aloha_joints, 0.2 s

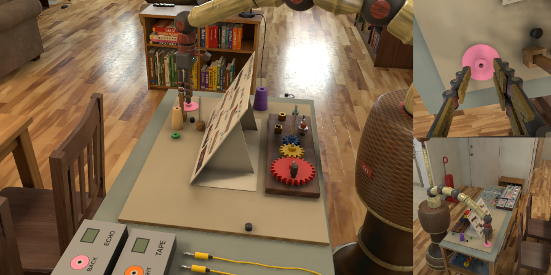R joints 37 64 12 40 0 64 -7, 690 -496 67, 0 0 -100, 50 87 0, 40. Torso joints 248. Base. Camera 887 885 751, -16 -83 -53, -98 19 0
[0.646, 1.118, 0.207, 0.691, 0.002, 1.117, -0.124, 0.31, 0.248, 0.000, 0.000, 0.000]

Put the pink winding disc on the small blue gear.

[0.647, 1.121, 0.211, 0.692, 0.003, 1.109, -0.125, 0.31, 0.248, 0.000, 0.000, 0.000]
